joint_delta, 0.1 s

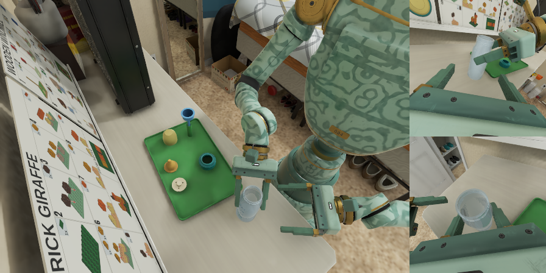R joints 26 21 -34 111 48 -76 -151, 516 -71 94, 65 46 -61, 58 -82 0, 56. L joints 22 30 -48 108 -142 23 -15, 464 0 90, 58 -79 -21, -81 -59 0, 100. Torso joints 476. Base. Camera 750 -9 692, -42 -40 -81, -68 73 -1

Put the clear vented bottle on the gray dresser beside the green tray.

R497501499497496508497494 B500500500
